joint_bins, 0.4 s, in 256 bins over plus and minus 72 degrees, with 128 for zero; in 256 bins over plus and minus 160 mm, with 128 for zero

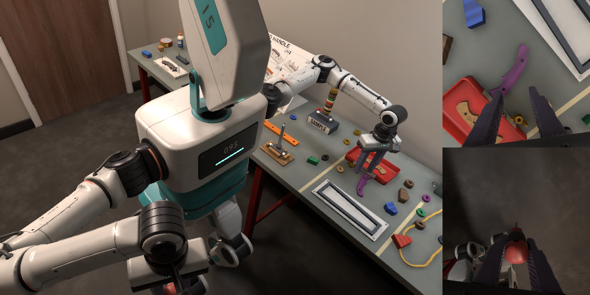R joints 116 71 -84 125 -64 110 -96, 314 -299 250, 0 0 -100, -42 -91 0, 33. L joints 76 95 -82 101 89 -85 -28, 343 540 64, 0 1 -100, -57 -82 -1, 44. Torso joints 320. Base. Camera 527 -398 889, -52 50 -70, 66 75 5

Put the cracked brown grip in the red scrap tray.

128 128 128 128 128 128 128 0 129 120 135 152 127 120 129 87 128 128 128 128
